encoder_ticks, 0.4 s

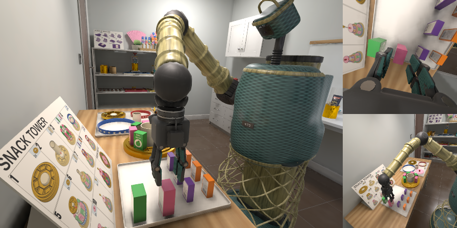R joints 129 5 49 87 -44 -64 -17, 758 115 121, 0 0 -100, -95 30 0, 46. Torso joints 464. Camera 1007 441 400, -58 -76 -29, -80 60 5
3513,2104,2606,3039,1549,1319,1859,46,464

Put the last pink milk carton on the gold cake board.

3496,2097,2590,3049,1540,1350,1866,46,464
